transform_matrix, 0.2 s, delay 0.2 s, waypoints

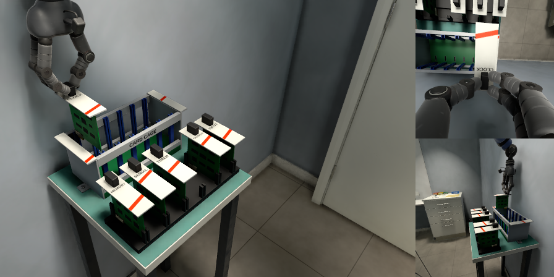R 927 73 259, -1 6 -100, 7 100 6, 9, tips 0 -16 176, 15 15 178, -15 15 178. Camera 275 429 652, 46 -63 -62, -78 -62 4
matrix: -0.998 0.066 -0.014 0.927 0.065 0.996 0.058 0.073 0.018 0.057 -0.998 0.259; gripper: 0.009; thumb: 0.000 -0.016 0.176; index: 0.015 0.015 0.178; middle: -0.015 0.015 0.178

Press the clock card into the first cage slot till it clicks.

matrix: -0.998 0.066 -0.008 0.926 0.065 0.995 0.070 0.073 0.013 0.069 -0.998 0.251; gripper: 0.000; thumb: 0.000 0.003 0.167; index: 0.015 -0.001 0.171; middle: -0.015 -0.001 0.171
